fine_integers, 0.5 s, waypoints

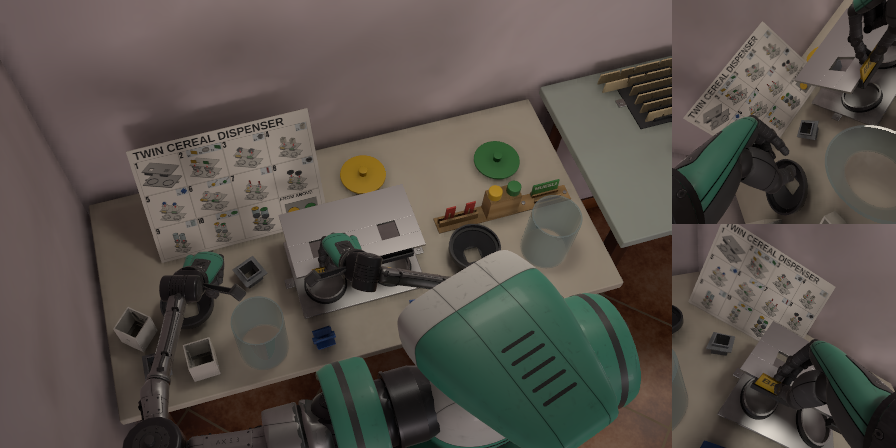R 459 137 923, 10 18 -98, 99 0 11, 0, tips 15 40 124, 23 53 126, 5 53 126, -11 43 56, -22 42 51. L 467 376 946, -1 0 -100, -91 42 1, 7, tips 15 -31 124, 16 -63 126, 7 -43 74, -10 -40 66, -22 -39 60. Base. Camera -319 304 2464, 49 -12 -86, -27 -96 -2
45889,13659,92316,-21600,-21826,-3166,0,1484,3999,12418,2281,5300,12592,511,5321,12559,-1053,4255,5613,-2210,4197,5107,46684,37589,94633,16939,-26383,-126,722,1476,-3085,12402,1564,-6271,12557,654,-4343,7419,-992,-4012,6599,-2164,-3866,5979,0,0,0

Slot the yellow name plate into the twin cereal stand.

45904,13631,91798,-21603,-21824,-3131,0,1486,3886,12422,2315,5422,12607,514,5423,12552,-1025,4239,5609,-2141,4116,5078,46687,37578,94636,16940,-26384,-126,752,1463,-3097,12401,1500,-6277,12480,651,-4347,7433,-995,-4003,6596,-2139,-3864,5979,50,-47,-2
